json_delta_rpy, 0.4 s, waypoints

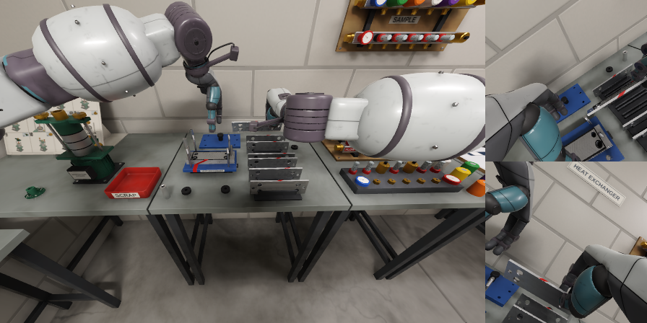R 790 -113 1005, 62 -1 -79, 79 -1 62, 0, tips 22 46 152, 29 66 154, 5 66 154. L 791 81 1000, -18 0 -98, -98 1 18, 84, tips 21 -6 153, 29 -110 155, 6 -110 155. Base. Head -1 37. Camera 267 -2 1230, 79 -2 -61, -2 -100 0

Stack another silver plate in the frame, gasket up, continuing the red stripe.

{"right": {"position": {"x": -16.9, "y": 41.5, "z": -2.2}, "rotation": {"roll": -0.1, "pitch": -18.0, "yaw": 0.3}, "thumb": {"thumb_x": 1.1, "thumb_y": 10.8, "thumb_z": -3.3}, "index": {"index_x": 0.3, "index_y": -7.4, "index_z": -2.8}, "middle": {"middle_x": 0.3, "middle_y": -3.7, "middle_z": -1.6}}, "left": {"position": {"x": 24.7, "y": -48.2, "z": 37.5}, "rotation": {"roll": 0.3, "pitch": 16.8, "yaw": 0.5}, "grip": 0.71, "thumb": {"thumb_x": 0.1, "thumb_y": -0.3, "thumb_z": 0.0}, "index": {"index_x": 0.0, "index_y": -0.3, "index_z": 0.0}, "middle": {"middle_x": 0.1, "middle_y": -0.6, "middle_z": 0.0}}, "base": {"forward": 0.0, "left": 0.1, "turn_left": 0.0}, "head": {"pan": -0.1, "tilt": 0.0}}
